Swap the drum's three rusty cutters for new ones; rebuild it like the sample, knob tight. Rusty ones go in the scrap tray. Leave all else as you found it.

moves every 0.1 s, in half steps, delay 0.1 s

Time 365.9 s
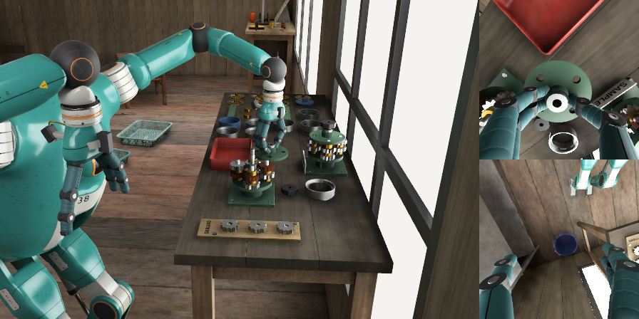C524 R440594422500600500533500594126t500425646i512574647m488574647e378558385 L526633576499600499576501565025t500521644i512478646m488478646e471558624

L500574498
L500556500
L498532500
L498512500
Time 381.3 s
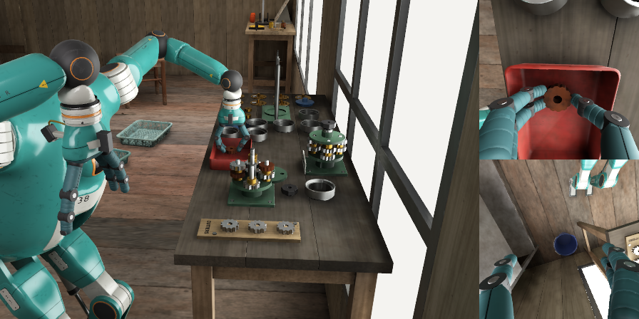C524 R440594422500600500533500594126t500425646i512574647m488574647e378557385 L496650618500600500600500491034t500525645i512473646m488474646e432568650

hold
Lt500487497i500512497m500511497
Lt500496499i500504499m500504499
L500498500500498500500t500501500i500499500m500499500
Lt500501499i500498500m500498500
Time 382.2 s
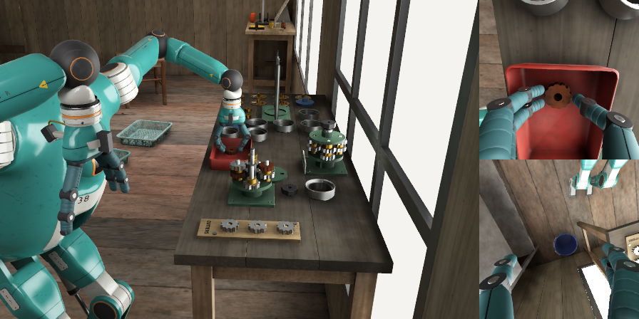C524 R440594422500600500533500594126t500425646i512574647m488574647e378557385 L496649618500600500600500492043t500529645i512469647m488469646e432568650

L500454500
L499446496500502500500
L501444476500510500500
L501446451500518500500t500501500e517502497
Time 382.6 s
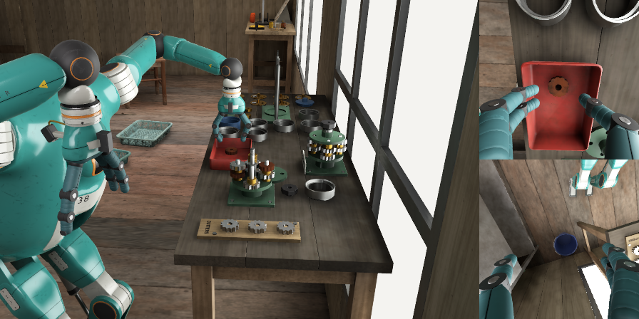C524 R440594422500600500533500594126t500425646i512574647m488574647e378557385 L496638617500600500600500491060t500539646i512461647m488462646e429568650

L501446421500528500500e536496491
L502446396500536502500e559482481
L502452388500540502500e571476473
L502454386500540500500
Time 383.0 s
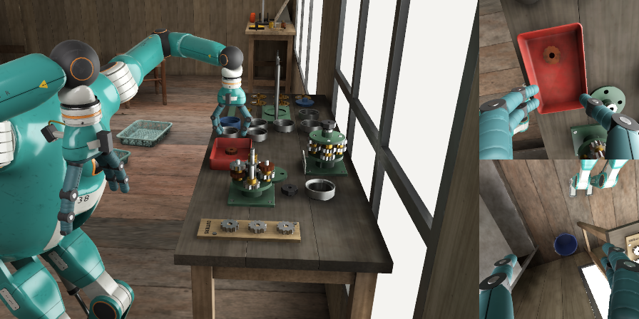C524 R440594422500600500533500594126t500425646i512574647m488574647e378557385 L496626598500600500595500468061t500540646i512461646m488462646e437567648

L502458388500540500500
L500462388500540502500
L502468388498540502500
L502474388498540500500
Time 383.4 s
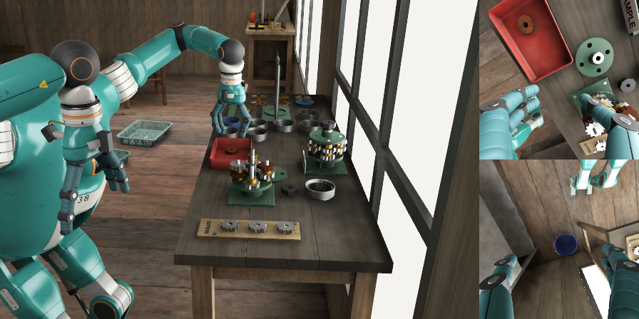C524 R440594422500600500533500594126t500425646i512574647m488574647e378557385 L496617574500600501581500441061t500540646i512461646m488462646e454560638

L502480388498540500500e568460426
L502486388498540500500
L502492388500540500500
L502502388500540500500
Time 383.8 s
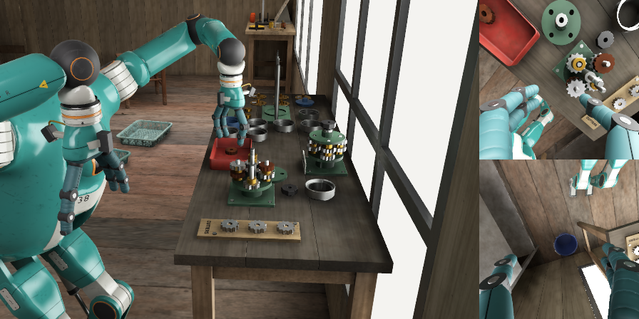C524 R440594422500600500533500594126t500425646i512574647m488574647e378557385 L496613549500600500559500419061t500540646i512461646m488462646e470551622

L501512390498540500500
L499522390498542500500e548494401
L499532390498540500500e543500396
L501542390498540500500e537510393
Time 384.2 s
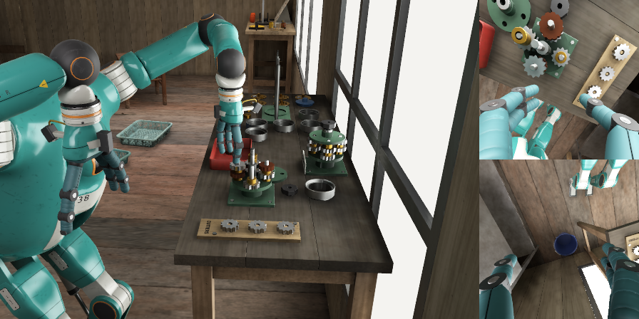C524 R440594422500600500533500594126t500425646i512574647m488574647e378557385 L496616524500600501530500405061t500540646i512461646m488462646e482549600

L502554388498540500500
L500564394500538500500
L501568413500532500500
L502568437498522500500
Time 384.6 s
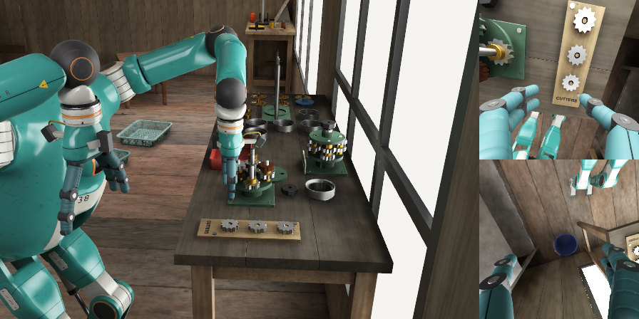C524 R440594421500600500533500594126t500425646i512574647m488574647e378557385 L496629501500600501502501400061t500540646i512461646m488462646e490554576

L500562467498512500500
L500550492
L500532502
L500516502
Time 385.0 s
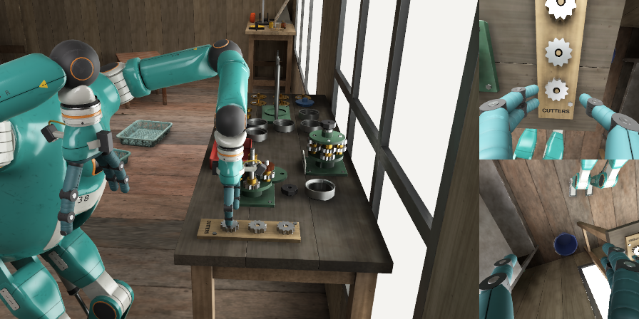C524 R440594422500600500533500594126t500425646i512574647m488574647e378557385 L496641495500600501494501400061t500540646i512461646m488462646e492562566

hold
hold
hold
hold
L502516502t500496500i500504500m500504500
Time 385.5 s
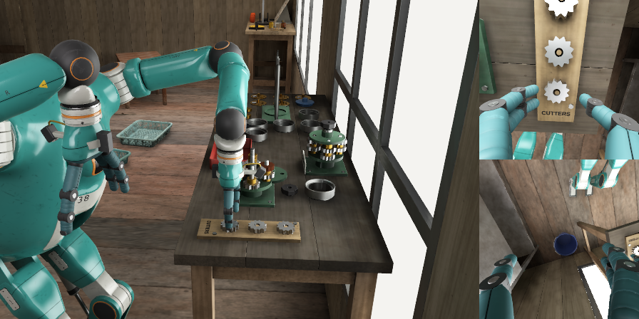C524 R440594422500600500533500594126t500425646i512574647m488574647e378557385 L496643495500600500494500400061t500540646i512461646m488462646e492563566

L502530502t500495500i500505500m500505500
L500530502498500500500t500495500i500505500
L498522500t500495500i500505500m500505500
Lt500495500i500505500m500505500
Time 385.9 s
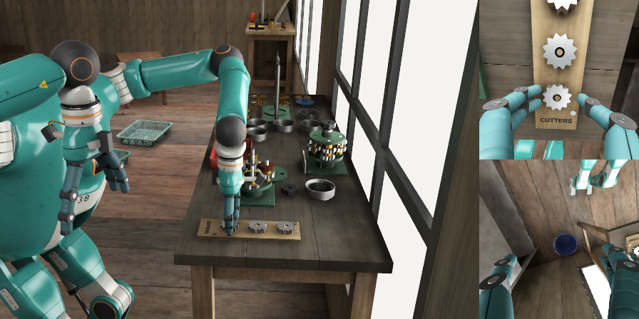C524 R440594421500600500533500594126t500425646i512574647m488574647e378557385 L496648495500600499494499400052t500535646i512466647m488466646e493565566

L500504500t500495500i500505500
Lt500495500i500505500m500505500
Lt500495500i500505500
Lt500495500i500505500m500504500
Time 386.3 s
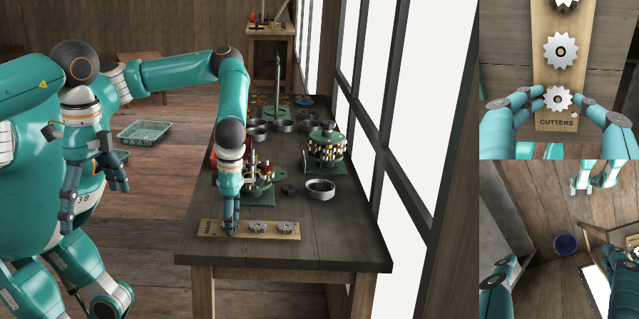C524 R440594422500600500533500594126t500425646i512574647m488574647e378557385 L496648495500600500494500400042t500529646i512469646m488471646e493566566

Lt500495500i500505500m500504500
Lt500500499i500505500m500499500
Lt500499499i500500501m500501500
Lt500492498i500505499m500506499
Lt500483495i500510497m500511497
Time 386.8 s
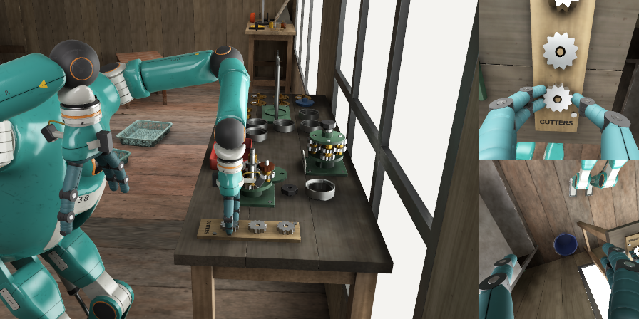C524 R440594422500600500533500594126t500425646i512574647m488574647e378557385 L496648495500600500494500400039t500528645i512472647m488471646e493566566

Lt500479493i500515496m500515496
Lm500516496
L500500500i500515496
L500490500500500500500e498488502
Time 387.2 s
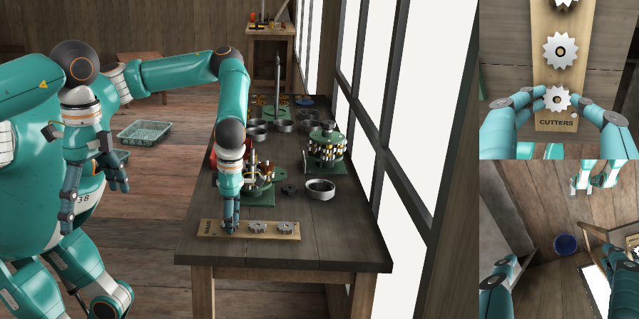C524 R440594422500600500533500594126t500425646i512574647m488574647e378557385 L496649495500600500494500400034t500524645i512473646m488472646e493566566

L500474498t500484495i500512497m500514497e496480501
L500456498t500487497i500510498m500511498e495474505
L502442502500496500500t500487496
L507438516500480500500t500485495i500511497m500513497
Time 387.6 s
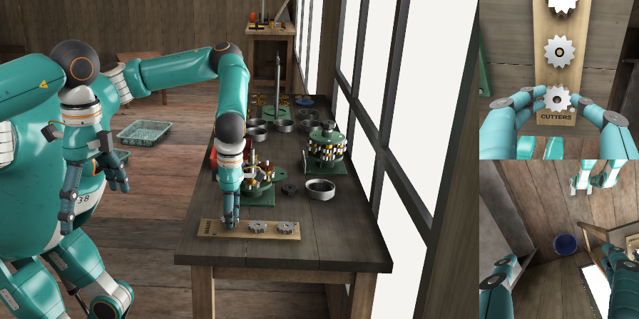C524 R440594421500600500534500594126t500425646i512574647m488574647e378557385 L496643495500600500494500400035t500525645i512473646m488472646e492562567

L510438531500462500500t500483494i500513496m500515496
L519438549500438500500t500481493i500515496m500516496
L525442562500418500500
L528450567500412502500e479462563
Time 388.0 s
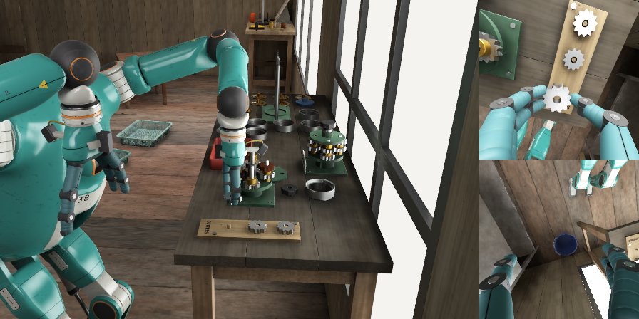C524 R440594421500600500533500594126t500425646i512574647m488574647e378557385 L499630501501600500523500403034t500525645i512474646m488472646e490555574

L525456568500412502500i500514496
L526466566500412500500
L527478569502410500500
L527486569502410500500
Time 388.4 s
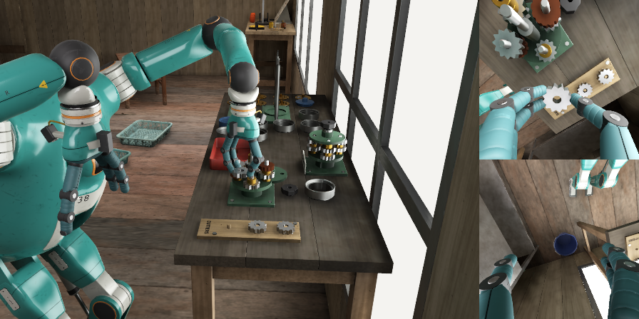C524 R440594421500600500533500594126t500425646i512574647m488574647e378557385 L504620516500600499578499438034t500525645i512474646m488472646e486549588

L526494566500412500500e481492547
L522500553500428500500e482492537
L515504538500450500500
L507506518500474500500
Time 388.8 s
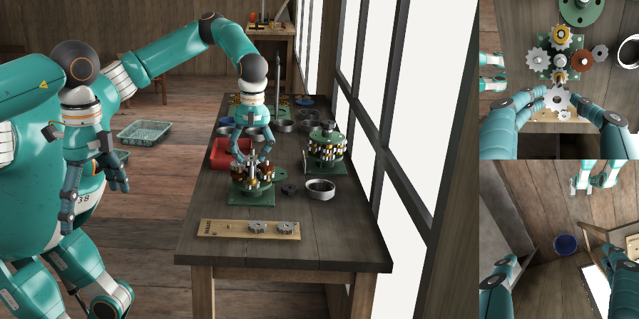C524 R440594422500600500533500594126t500425646i512574647m488574647e378557385 L510619530500600499600500496034t500525645i512474646m488472646e482547599

L501508504
L500504500
hold
hold
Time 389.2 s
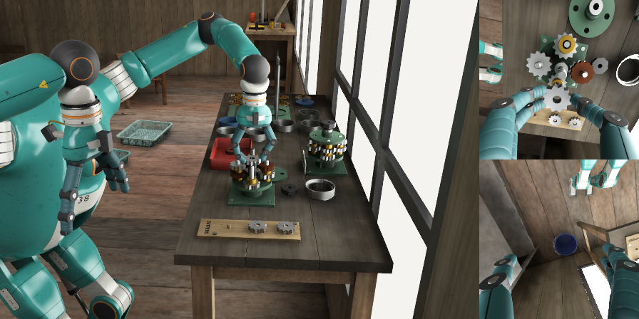C524 R440594421500600500534500594126t500425646i512574647m488574647e378557385 L511620533500600500600500508034t500525645i512474646m488472646e482548600

L500504502502500500500
L500512502
L500522502
L498530500
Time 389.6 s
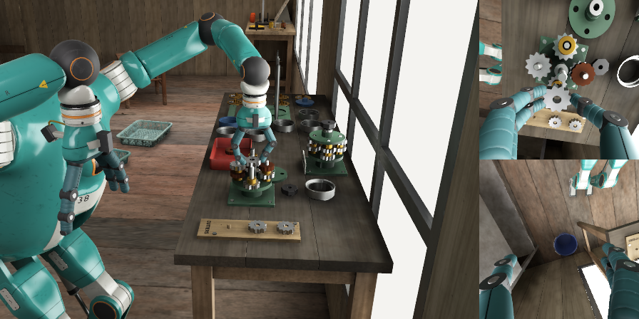C524 R440594421500600500533500594126t500425646i512574647m488574647e378557385 L511622533500600500600500508034t500525645i512474646m488472646e482548600

L498536500
L500538500
L500532502
L500522500
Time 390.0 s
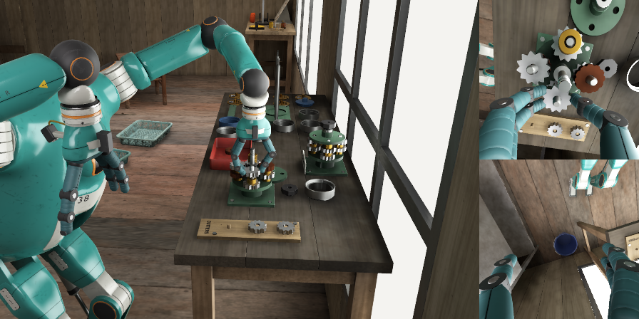C524 R440594421500600500533500594126t500425646i512574647m488574647e378557385 L511630533500600501600500508034t500524645i512474646m488472646e483551599

L500510500
hold
hold
Lt500486496i500511498m500512497
Lt500495499i500504499m500504499
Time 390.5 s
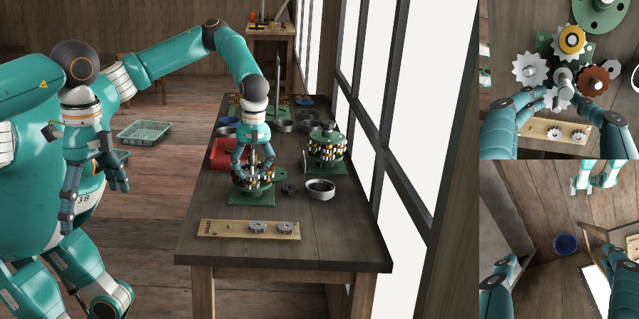C524 R440594422500600500533500594126t500425646i512574647m488574647e378557385 L511632533500600500600500508034t500525645i512474646m488472646e484552599

L500498500500498500500t500501500i500499500m500499500
Lt500502500i500498500m500498500
Lt500503500i500497500m500497500
L500496500t500504500i500496500m500496500
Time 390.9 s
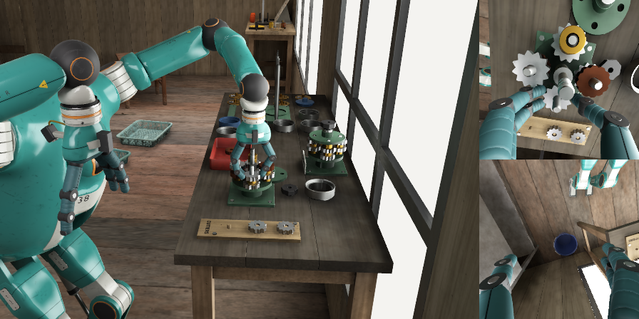C524 R440594422500600500533500594126t500425646i512574647m488574647e378557385 L511632533500600500600500509039t500527646i512472647m488470647e484552599

L500480500t500507500i500495500m500495500
L500464500m500498500
L500452500i500498500
L500452502500502500500
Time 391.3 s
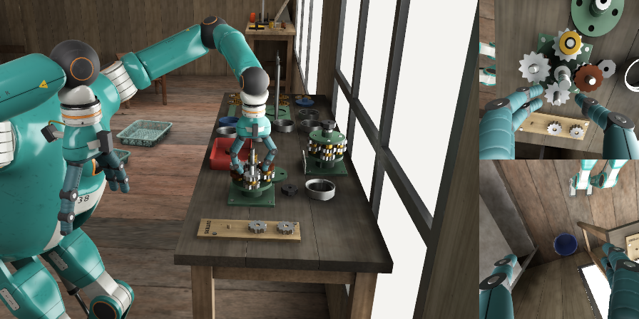C524 R440594422500600500533500594126t500425646i512574647m488574647e378557385 L511626533500600500600500509049t500533646i512467647m488466647e483551600

L502462519500508500500
L503476539500516500500e481492533
L504490562500526500500
L505500576500532500500
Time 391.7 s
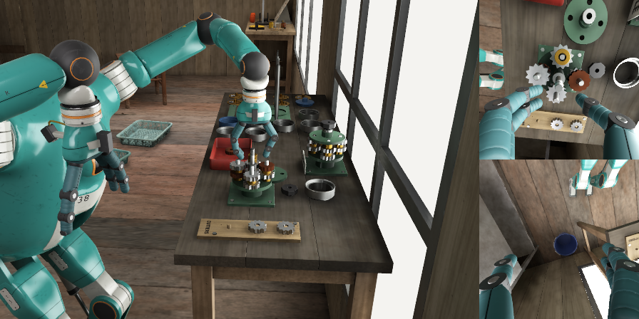C524 R440594421500600500533500594126t500425646i512574647m488574647e378557385 L511619539500600500600500500050t500534646i512467647m488467647e480548604

L505510568500528502500
L505516550500522500500
L501522525502512500500
L498524508
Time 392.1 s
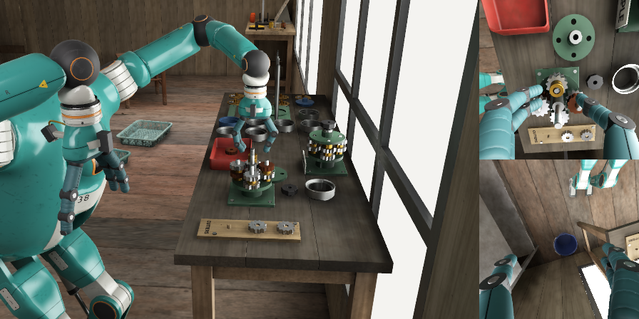C524 R440594422500600500533500594126t500425646i512574647m488574647e378557385 L512621552500600500598500480050t500534646i512467647m488467647e475552616

L500524500
L502520500
L500512500
hold
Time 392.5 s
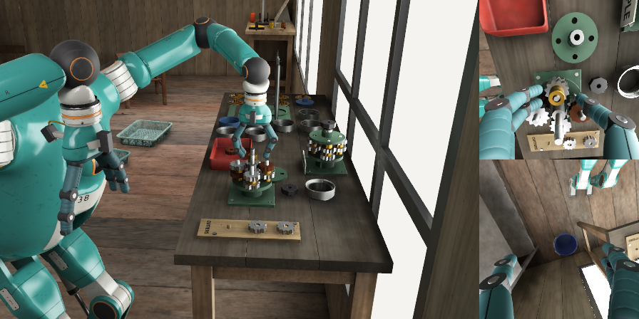C524 R440594421500600500534500594126t500425646i512574647m488574647e378557385 L512626552500600500598500480050t500534646i512467647m488467647e476553616

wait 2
Lt500491500i500508500m500508500
L500500498t500488500i500512500m500512500
L500502498498500500500t500488500i500512500m500512500
Lt500488500i500512500m500512500
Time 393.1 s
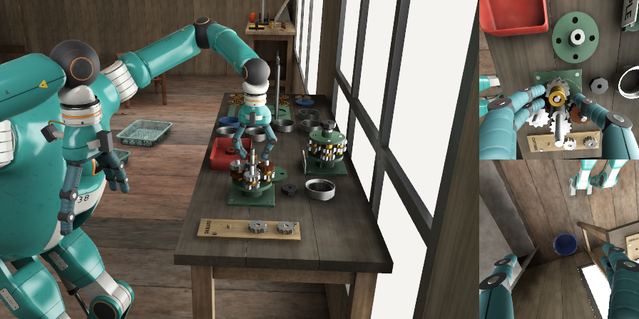C524 R440594422500600500533500594126t500425646i512574647m488574647e378557385 L512626552500600500598500480038t500528646i512473647m488472647e476553616

Lt500497499i500502499m500502499
Lt500493498i500505499m500505499
Lt500490496i500507497m500508497
Li500508498
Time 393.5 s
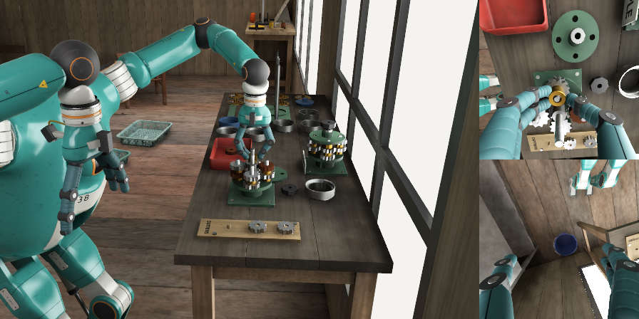C524 R440594422500600500533500594126t500425646i512574647m488574647e378557385 L512626552500600500598500480020t500518645i512481646m488480646e476553616

hold
Lt500492497i500508498m500507498
L500496500t500491497
L500486500m500508498
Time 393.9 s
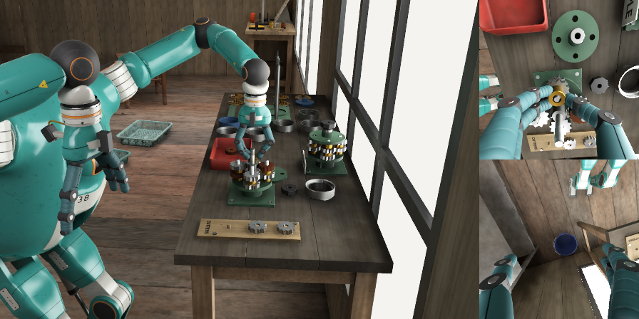C524 R440594422500600500533500594126t500425646i512574647m488574647e378557385 L512626552500600499598500480016t500516644i512483646m488482646e476553616

L500474500
L500462500
L500452498e493482496
L500450490500496500500
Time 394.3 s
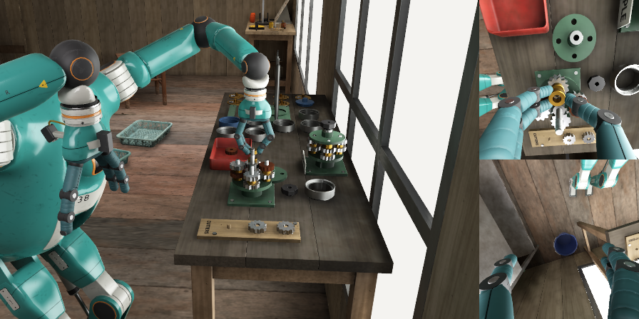C524 R440594422500600500533500594126t500425646i512574647m488574647e378557385 L512621552500600499598500480016t500516645i512483646m488483646e475552616

L498454479500492500500
L498464459502484500500
L497478440502476500500
L497498432500472500500
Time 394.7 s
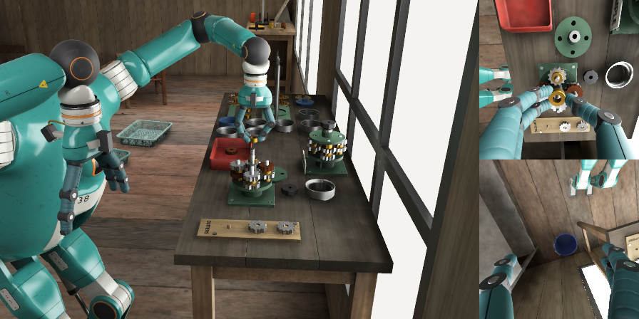C524 R440594422500600500533500594126t500425646i512574647m488574647e378557385 L512611547500600500599500487016t500516645i512483646m488483646e475548612

L496516436498474500500
L497536453500480500500e520498459
L500550471500488500500e516504471
L501540486
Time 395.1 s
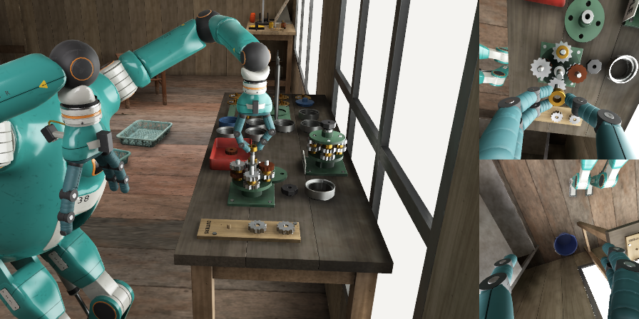C524 R440594421500600500534500594126t500425646i512574647m488574647e378557385 L511614534500600500600500505016t500516645i512483646m488483646e480546602

L499520496
hold
L500500502
hold
